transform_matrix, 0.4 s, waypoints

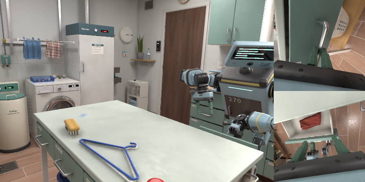R 583 -22 946, 0 23 -97, 1 -97 -23, 70. L 482 99 757, 85 1 -53, -53 0 -85, 12. Base. Camera 1659 601 1300, -63 -75 -20, -77 64 3
right matrix: 1.000 0.010 0.001 0.583 0.010 -0.973 0.229 -0.022 0.003 -0.229 -0.973 0.946; gripper: 0.070
left matrix: 0.010 -0.527 0.850 0.482 -1.000 -0.004 0.009 0.099 -0.002 -0.850 -0.527 0.757; gripper: 0.012
base: 0.000 0.000 0.000

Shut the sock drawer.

right matrix: 1.000 0.010 -0.005 0.561 0.010 -0.985 0.171 -0.048 -0.003 -0.171 -0.985 0.965; gripper: 0.082
left matrix: 0.010 -0.517 0.856 0.522 -1.000 0.002 0.013 0.099 -0.008 -0.856 -0.517 0.759; gripper: 0.000
